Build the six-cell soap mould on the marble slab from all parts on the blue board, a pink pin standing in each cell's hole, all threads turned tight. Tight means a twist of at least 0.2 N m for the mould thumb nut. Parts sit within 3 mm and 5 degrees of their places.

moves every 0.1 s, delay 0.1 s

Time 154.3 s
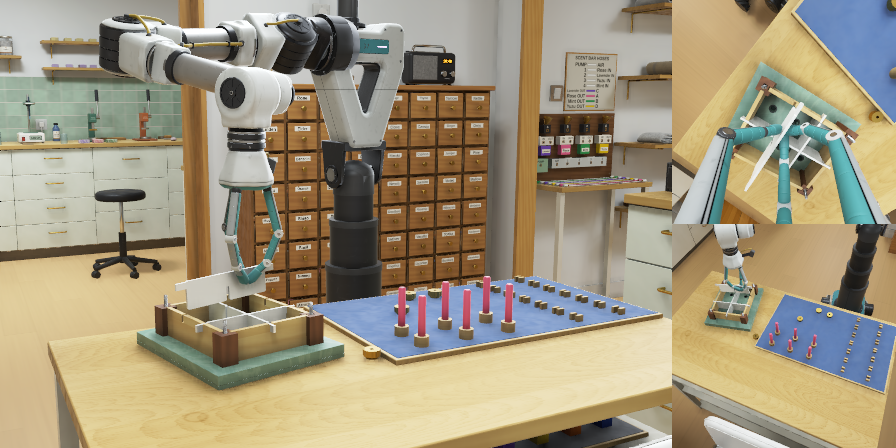C509 R464569548498600501564503423000t500491699i504503699m495503699e404473613

R500499501
R500501501500500499500i486491494
R499503500500500498500
R499504500501500497500
R498505500502500497500i486491493
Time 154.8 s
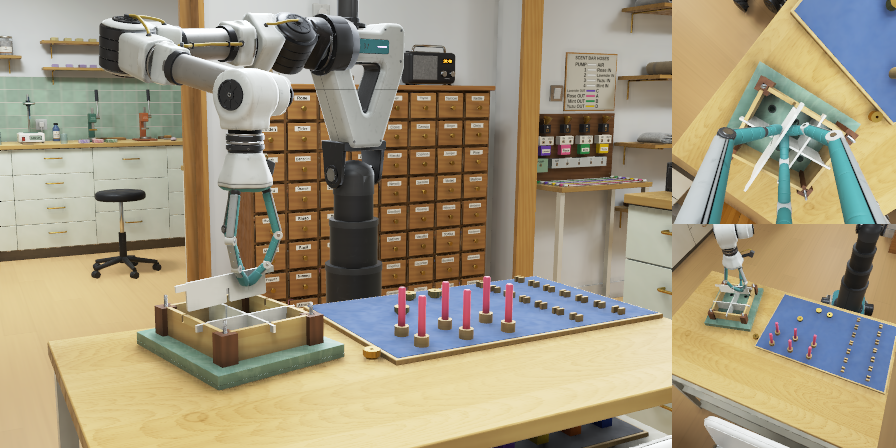C509 R464570548499600502564502423000t500491699i504503699m495503699e404473613

R498505500503500497500
R498505500502500497500
R499503500
R499502500
R500503501498500502500
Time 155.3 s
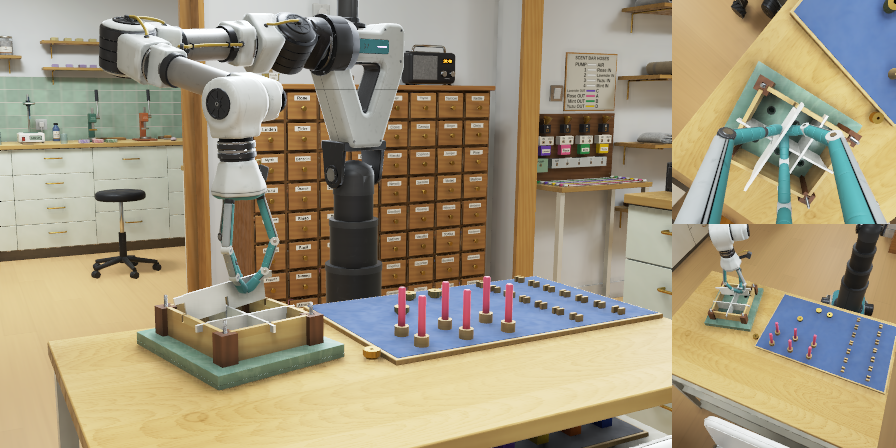C509 R463573547503600505564502423000t500491699i504503699m495503699e404474613

R502505503497500505500
R504506504495500506500
R504506504495500506500
R504506504496500505500
R502505503
